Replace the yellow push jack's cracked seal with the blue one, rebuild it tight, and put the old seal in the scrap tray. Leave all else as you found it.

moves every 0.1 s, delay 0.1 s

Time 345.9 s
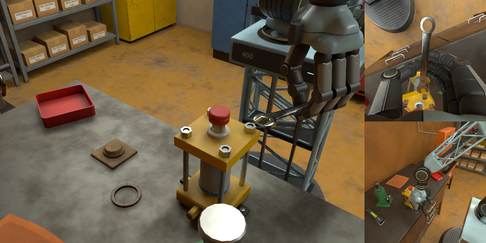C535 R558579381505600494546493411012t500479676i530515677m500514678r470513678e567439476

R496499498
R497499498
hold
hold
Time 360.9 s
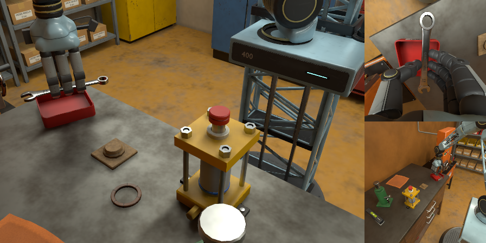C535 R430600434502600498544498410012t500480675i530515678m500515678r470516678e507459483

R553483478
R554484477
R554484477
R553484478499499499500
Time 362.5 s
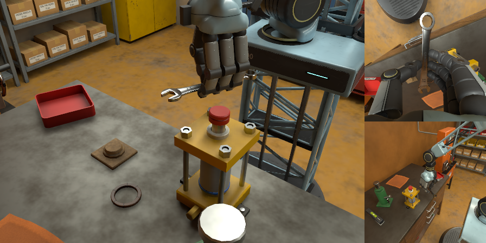C535 R518577397503600496545495411012t500480675i530515678m500515678r470516678e564439480

R555493476499500499500
R554496476
R551503478
R546509480
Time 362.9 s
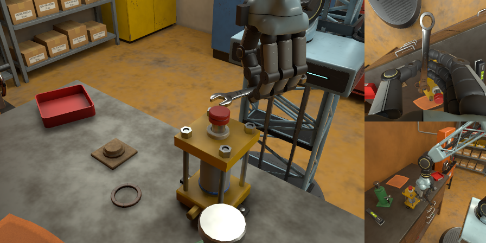C535 R541574388503600495545495411012t500480675i530515678m500515678r470516678e570438481

R534512485499500498500
R522511490
R508507494
R499502495
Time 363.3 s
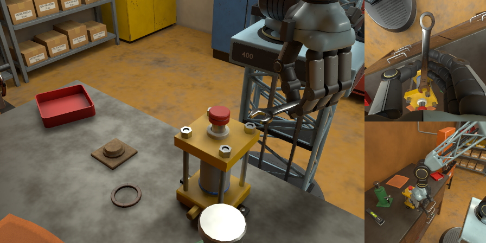C535 R556578382504600495545494411012t500480675i530515678m500515678r470516678e567439476

R495500497t500522491r500487495
R495499498
hold
R499499499
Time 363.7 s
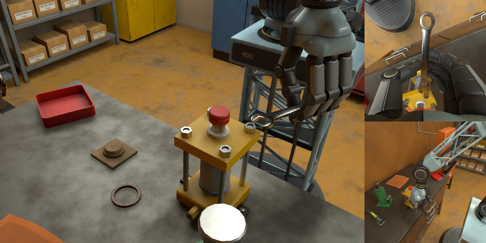C535 R555579380504600495545493411012t500480675i530515678m500515678r470516678e565439475

hold
hold
hold
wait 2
R497499498
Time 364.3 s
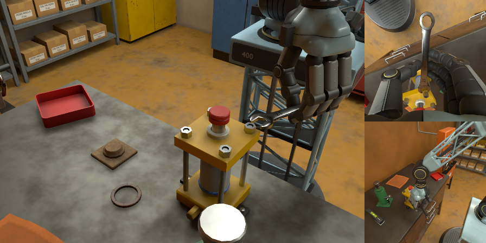C535 R555579380504600495545493411012t500480675i530515678m500515678r470516678e565439475

R495499496
R494499496
R495500497e493501499
R496500498e493501499
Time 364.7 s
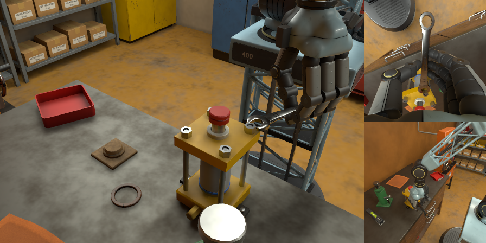C535 R553579378504600495545493411012t500480675i530515678m500515678r470516678e564440474

R496500497
R498499498
hold
hold
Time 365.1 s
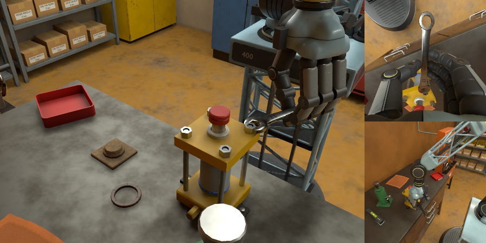C535 R552579378505600495545493411012t500480675i530514678m500515678r470516678e561440473

hold
R496500497
R493500494
R492500493
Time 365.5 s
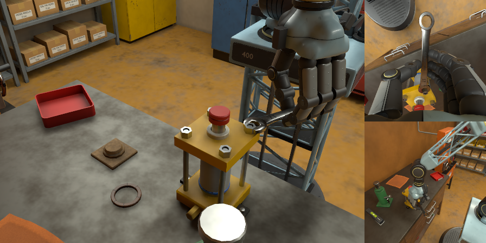C535 R551579377504600495545493411012t500480675i530514678m500515678r470516678e561440473

R495499494500502500500
R501499490500511501500
R505499483500521501500
R505500478499526500500
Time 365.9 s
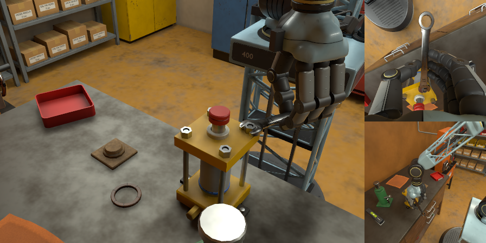C535 R550579374503600495537494407012t500480676i530514678m500515678r470516678e558441470

R504499477499527500500
R501499478499526500500
R500499478500525500500
R498499479500524500500
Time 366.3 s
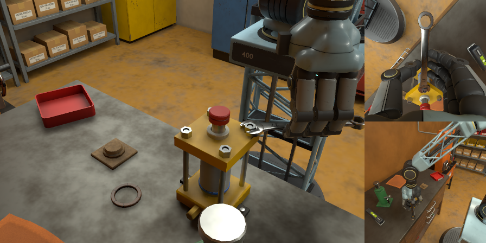C535 R552579365501600494501494400012t500479676i530513678m500514678r470515678e556442465

R496499480499523500500i500489495r500487494
R495499482499521501500
R494499483499519501500
R493499483499517500500
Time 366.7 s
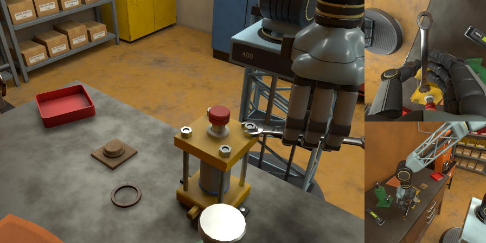C535 R552579358499600495471495404012t500479676i530513678m500514678r470515678e554444459

R492499485499516500500
R492499486499516500500
R492499487499515501500
R493499490499509501500
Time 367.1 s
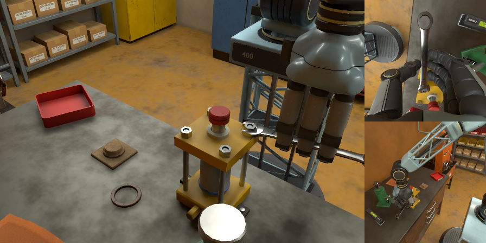C535 R550579353498600495451495413012t500479676i530513678m500514678r470515677e553446454

hold
Rt500524489i500490496m500490496r500489495
hold
R497499497500501500500
R495499494500505500500
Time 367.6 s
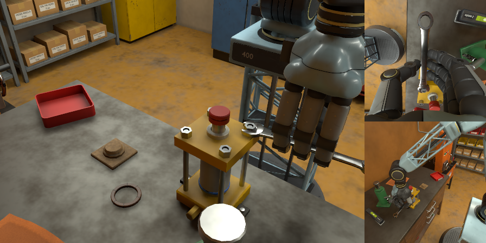C535 R549579352497600495446494416012t500478676i530513678m500513678r470514677e553446452

R492499491499508501500
R491499490499510501500
R490499490499511501500
R490499491499510500500
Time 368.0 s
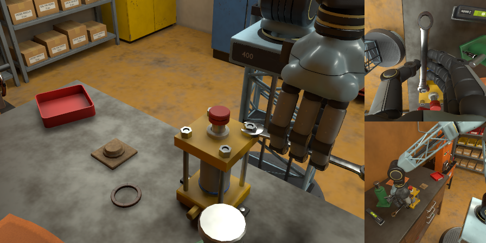C535 R548579350497600496439495421012t500478676i530513678m500513678r470514677e552447451

R491499492499509500500
hold
hold
Rt500525489i500492497r500490496
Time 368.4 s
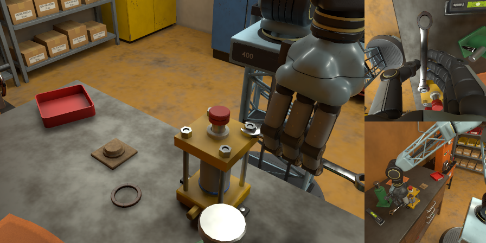C535 R546579348497600496430495429012t500478676i530512678m500513678r470514677e552448449

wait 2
R498499500500499501500
R501499502500497501500
R501499502
hold
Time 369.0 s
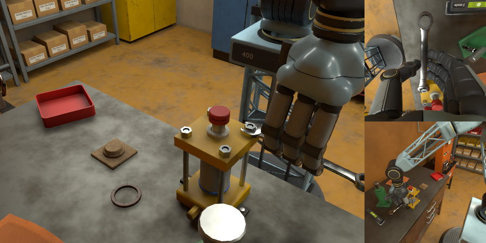C535 R546579348496600496432495427012t500478676i530513678m500513678r470514677e552448449

R499499501
Rt500525489i500490496
hold
hold
R499499501500498500500
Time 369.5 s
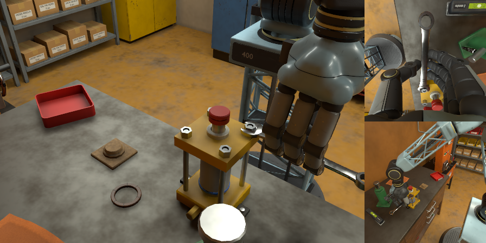C535 R546579349496600496432494427012t500479676i530514678m500514678r470515677e553447450

R500499501500497500500
hold
hold
R501499500t500524489i500488495
R503499499
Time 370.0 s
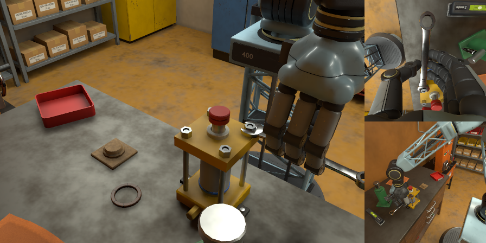C535 R547579349497600496434494425012t500480676i530515678m500515678r470515677e553447450

R507499497
R511499495
R514499493
R515497493500499500500
